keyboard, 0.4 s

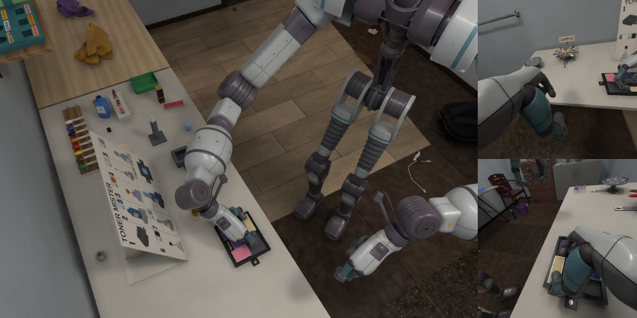R 46 1152 564, 47 80 38, 47 14 -87, 26, tips 24 26 133, 25 90 135, 9 54 93. L 311 1041 395, -28 94 18, 59 2 81, 26, tips 24 -26 133, 25 -90 135, 9 -54 93. Base. Camera 1166, 1 81 59, 100 -1 0

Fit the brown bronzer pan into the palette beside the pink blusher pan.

R> r13 s1 x1
